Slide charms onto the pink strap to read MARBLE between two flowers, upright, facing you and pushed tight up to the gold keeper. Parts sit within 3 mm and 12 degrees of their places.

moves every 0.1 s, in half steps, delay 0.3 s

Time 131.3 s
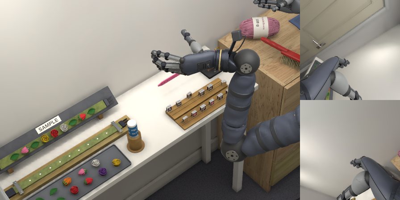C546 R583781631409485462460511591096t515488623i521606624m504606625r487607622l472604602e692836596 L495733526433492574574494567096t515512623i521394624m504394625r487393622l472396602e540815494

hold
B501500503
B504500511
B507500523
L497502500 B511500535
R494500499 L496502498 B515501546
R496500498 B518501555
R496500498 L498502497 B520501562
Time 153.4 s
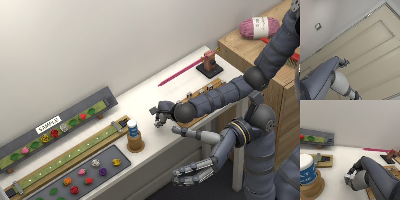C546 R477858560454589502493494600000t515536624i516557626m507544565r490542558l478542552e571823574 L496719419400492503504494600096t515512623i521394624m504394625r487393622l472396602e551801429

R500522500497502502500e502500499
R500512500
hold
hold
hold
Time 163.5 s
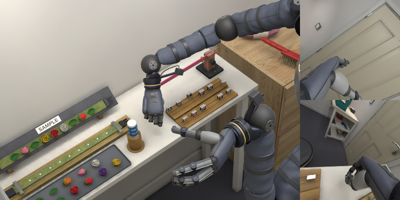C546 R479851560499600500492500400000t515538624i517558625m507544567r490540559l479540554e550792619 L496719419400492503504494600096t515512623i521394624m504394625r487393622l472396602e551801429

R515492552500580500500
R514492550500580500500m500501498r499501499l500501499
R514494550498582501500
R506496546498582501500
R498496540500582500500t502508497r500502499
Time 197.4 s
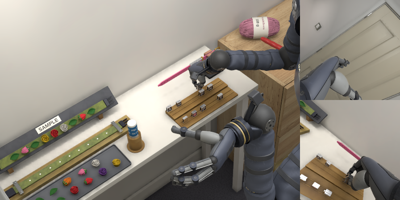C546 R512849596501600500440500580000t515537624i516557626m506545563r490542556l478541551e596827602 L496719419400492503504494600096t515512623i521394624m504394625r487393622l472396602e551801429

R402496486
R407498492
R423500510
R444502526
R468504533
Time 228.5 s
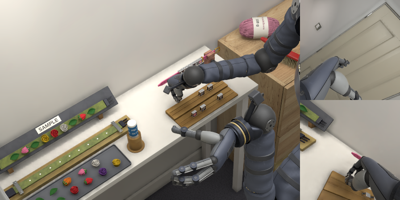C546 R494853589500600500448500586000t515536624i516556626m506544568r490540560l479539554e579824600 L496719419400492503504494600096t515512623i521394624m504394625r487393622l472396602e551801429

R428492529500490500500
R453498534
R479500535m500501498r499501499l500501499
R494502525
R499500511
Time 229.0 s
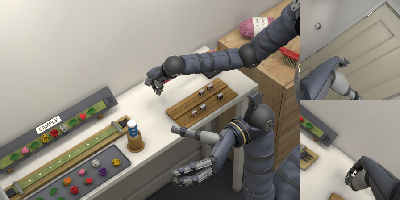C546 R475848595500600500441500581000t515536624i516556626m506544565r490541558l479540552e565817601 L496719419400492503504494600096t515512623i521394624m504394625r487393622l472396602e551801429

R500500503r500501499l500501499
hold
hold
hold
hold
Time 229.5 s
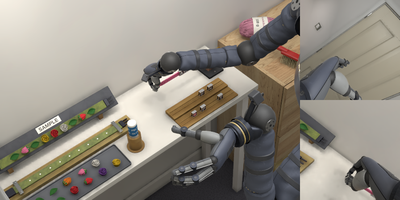C546 R474848598500600500441500581000t515536624i516556626m506545563r490542556l478542551e565816602 L496719419400492503504494600096t515512623i521394624m504394625r487393622l472396602e551801429

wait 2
R500500500503502500500
R503500500507506499500
R504500502
R505500503
R508502507
R511502507
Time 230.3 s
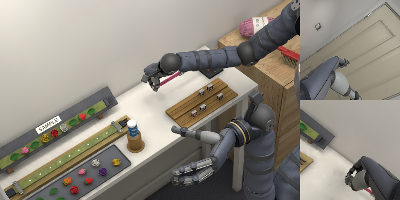C546 R475848598500600503443497582000t515536624i516556626m506545563r490542556l478542551e565816601 L496719419400492503504494600096t515512623i521394624m504394625r487393622l472396602e551801429

R511502507
R511502507
hold
R504500505
hold
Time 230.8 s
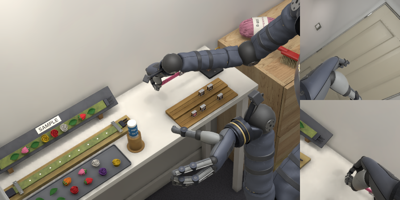C546 R477849600500600503443497582000t515536624i516556626m506545563r490542556l478542551e567817603 L496719419400492503504494600096t515512623i521394624m504394625r487393622l472396602e551801429

hold
R507500505t500513496i502487495r500501500l500500501
R511500507t501523491i504478490m500500501r500501501
R517500512t503531486i506470484
R525500519t503531485
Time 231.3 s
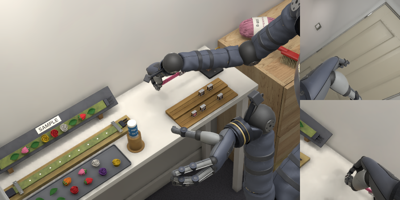C546 R477849600500600503443497582000t516536624i516556626m506545563r490542556l478542551e567817603 L496719419400492503504494600096t515512623i521394624m504394625r487393622l472396602e551801429

R535500528i505469483m500500499r500500499
R546500535
R559500545l501500499e552504543
R567500552e561502548
R564500549e559502542
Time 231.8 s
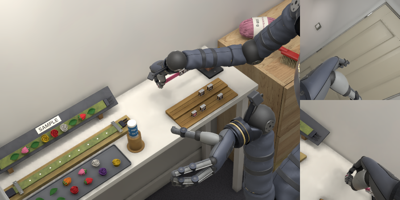C546 R482848604500600503443497582000t516537624i517556626m506545564r490543557l478542552e574819607 L495719419400492503504494600096t515512623i521394624m504394625r487393622l472396602e551801429

R552500540e549500533
R538500529
R525500521
R516500513
hold
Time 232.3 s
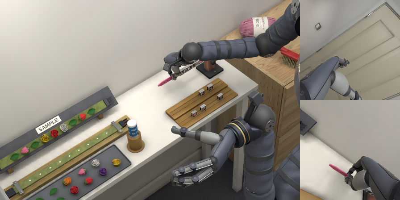C546 R496848614500600503443497582000t517537624i517556626m506545563r490543556l478542551e587819617 L496719419400492503504494600096t515512623i521394624m504394625r487393622l472396602e551801429

hold
hold
Rt500530486
hold
hold
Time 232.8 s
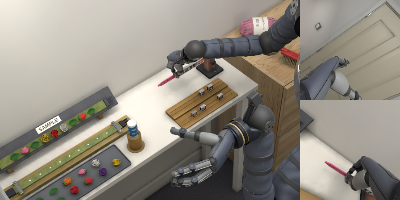C546 R497848615499600503443497582000t517538624i517556626m506545563r490543556l478542551e588819618 L495719419400492503503494600096t515512623i521394624m504394625r487393622l472396602e551801429

R506500508t500516494i502483493
R504502505t501500500i500499500
R502502503t500499500i500502500
R502498503t500498500i500503500
R500480500t499497499i500503499
R499460493t499495500i499505500m500500502r500499502l500499501
R508464465498498501500t498496500m500501504r500497503l500498505 L500500497
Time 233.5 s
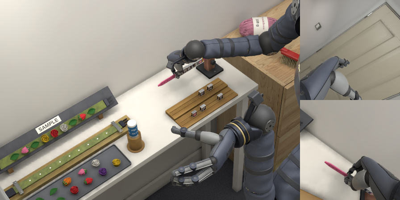C546 R498848615500600503443497582002t518535624i517558626m506545563r490543556l478542551e587819617 L496719419400492503504494600096t515512623i521394624m504394625r487393622l472396602e551801429

R522484437497498500500m500499504r500498506l500499504
R531502417497496500500i499501500m500498507r500499504l501498504
R536512410497496500500t499500500m500499506r500500503l501499504e511520469
R537526412497498500500m500501504r500500502l501499504e515520468 L500500503
R534540417497498500500m500500502r500500502 L500500503
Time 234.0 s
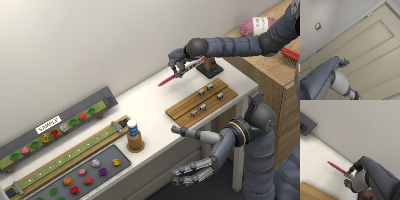C546 R501842606500600502442498582009t516530624i516563626m506545567r490540560l478540555e587821613 L496719419400492503504494600096t515512623i521394624m504394625r487393622l472396602e551801429

R530546422m500500502r500500502
R527546430r500500502l500500501
R521536445m500500502r500500502
R516526462
R508514481
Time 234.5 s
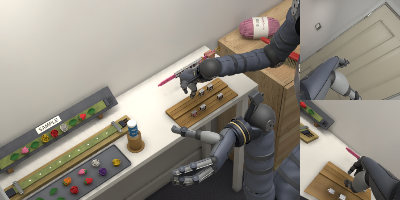C546 R510851584500600500440499580008t515530624i516564626m506544573r490540564l479539559e591826603 L496719419400492503504494600096t515512623i521394624m504394625r487393622l472396602e551801429

hold
hold
hold
hold
hold
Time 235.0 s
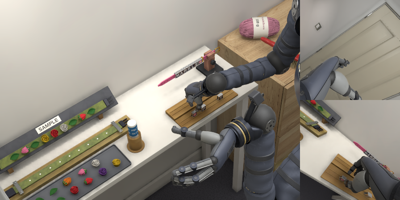C546 R512856577500600500440500580008t515530624i516564626m507544575r490540566l479539560e593828600 L496719419400492503504494600096t515512623i521394624m504394625r487393622l472396602e551801429

hold
R496512498
R493522495
R492528493
R493528495500498500500
R499526498
R502522499e504498505
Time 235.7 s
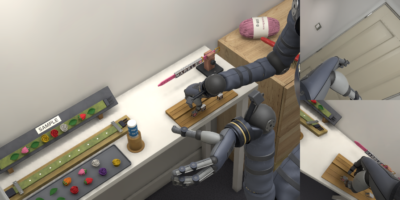C546 R511859576500600500440500580008t515530624i516564626m507544575r490540566l479539560e593828599 L496719419400492503504494600096t515512623i521394624m504394625r487393622l472396602e551801429

R500514500
hold
hold
hold
Rt499504500i500494500
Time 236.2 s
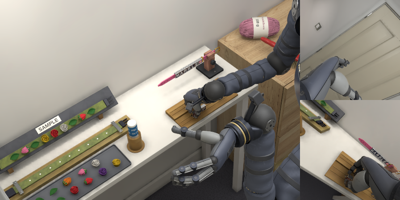C546 R511864575500600500440500580008t515530624i516564626m507544575r490540566l479539560e594828599 L496719419400492503504494600096t515512623i521394624m504394625r487393622l472396602e551801429

hold
Rt500504500i501493499
Rt500504500i501493499
Rt501504500i501494500
Rt500503499i500496499m500500499
Rt501507497i501493496m500500497r500501498l500501498
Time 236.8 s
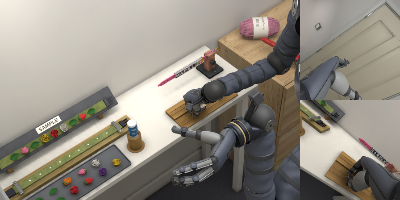C546 R511864576500600500440500580002t515534624i516557626m507544575r490540566l479539560e594828599 L496719419400492503504494600096t515512623i521394624m504394625r487393622l472396602e551801429

Rt501510496i501491495r500500497l501500497
R500488500i501492497m500500497l501500497
R502466499t501511497i501490497m500500497r500500497l501501497
R496444501m500500497r500500497l501500497
R489434506t502509498i502490497m500500497l500500498
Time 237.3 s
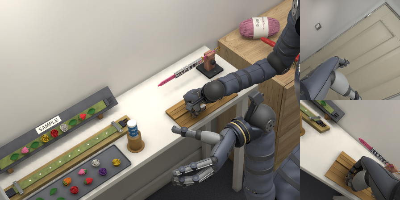C546 R511864576500600500440500580000t515535624i516556625m507544572r490540563l479539557e593828599 L496719419400492503504494600096t515512623i521394624m504394625r487393622l472396602e551801429

R467444516m500500497r500500497l500500498
R437468530
R415484541t501510497m500500497r499501497l500501498e435480508
R410490544500502500500e433474509
R411490545m500500497l500501498
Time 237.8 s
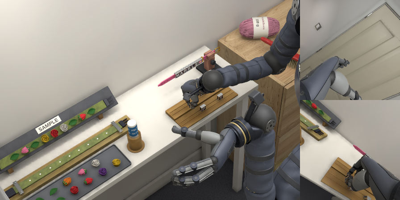C546 R506851578500600500440500580000t515535624i517556626m507544567r491540559l479540554e585826599 L496719419400492503504494600096t515512623i521394624m504394625r487393622l472396602e551801429

R412488544
R422492544m500501498r500501499l500501499
R440498543
R461502541
R480500536t502510497r500502499
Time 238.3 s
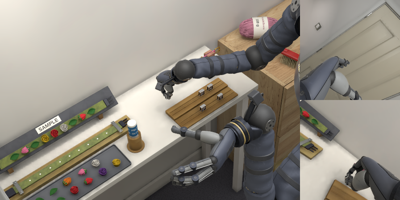C546 R482848590500600500441500580000t515535624i517556626m507544564r490541557l478541551e568818600 L496719419400492503504494600096t515512623i521394624m504394625r487393622l472396602e551801429

R494500525
hold
R501500502
hold
hold
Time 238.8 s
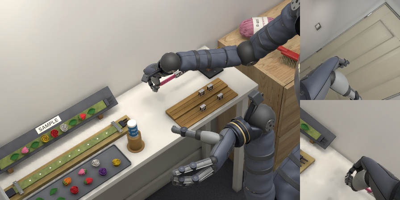C546 R474848598500600500440500580000t515535624i517556626m507545563r490543556l478542551e565816602 L496719419400492503504494600096t515512623i521394624m504394625r487393622l472396602e551801429

R500500500
hold
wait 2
R500500500506508501500
R503502500508514501500
R507502502507510499500
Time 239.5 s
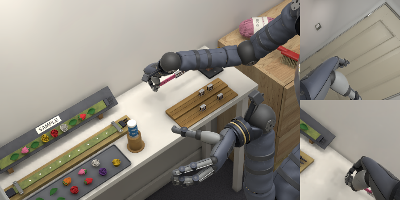C546 R474848598500600500440500580000t515535624i517556626m507545563r490543556l478542551e565816602 L496719419400492503504494600096t515512623i521394624m504394625r487393622l472396602e551801429

R508500507503504500500
R509500508
R509502508
R511502507
R511502507
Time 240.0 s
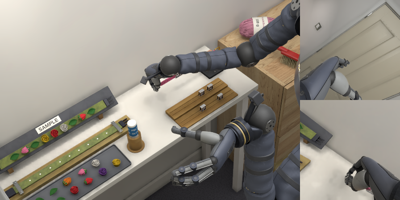C546 R475848599499600505446496584000t515535624i517556626m507545563r490543556l478542551e565816601 L496719419400492503504494600096t515512623i521394624m504394625r487393622l472396602e551801429

hold
hold
hold
R507500505t502518494i503483493m500500501r500499501l500500501
R511500507t503528488i505473486
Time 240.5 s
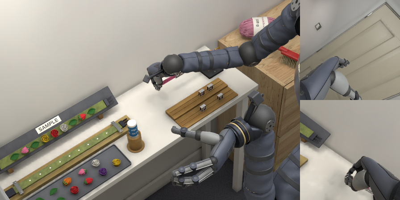C546 R477849600499600505446496584000t516535624i517556626m507545563r490543556l478542551e567817602 L496719419400492503504494600096t515512623i521394624m504394625r487393622l472396602e551801429

R518500514t503531485i504470483r500500501
R527500522t503531485i503469483r500501500l501500500
R540500532m500500499
R552500540l500500499e545506541
R558502544l500500499
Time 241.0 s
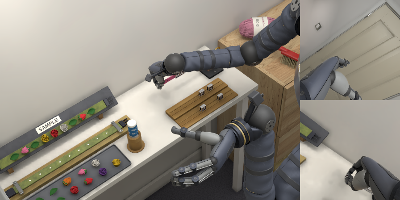C546 R480849603499600505446496584000t516537624i517555625m507545564r490543557l478542552e570818604 L496719419400492503504494600096t515512623i521394624m504394625r487393622l472396602e551801429

R556502542
R543500532
R529500523
R516500513
hold
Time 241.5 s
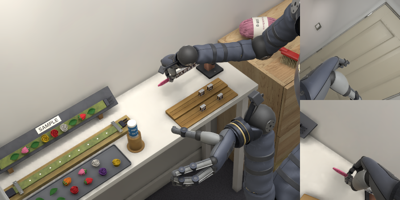C546 R493848612499600505446496584000t516537624i517555626m507545563r490543556l478542551e582819613 L496719419400492503504494600096t515512623i521394624m504394625r487393622l472396602e551801429

hold
hold
hold
hold
R507502505t501523490i504476488r500500499
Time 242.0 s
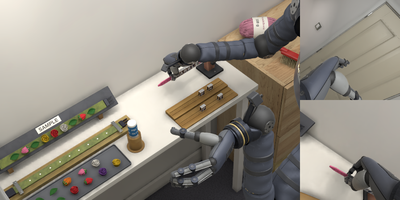C546 R493848612499600504446496584000t517536624i517555626m507545563r490543556l478542551e583819614 L495719419400492503503494600096t515512623i521394624m504394625r487393622l472396602e551801429

R504502505t500508497i501491497r500500499
R502502503t500499500i500501500r500500501
R502498503t501498500i500502500r500500501
R503480500t500498500i500503500
R503460498503500500500t500497500i500504500
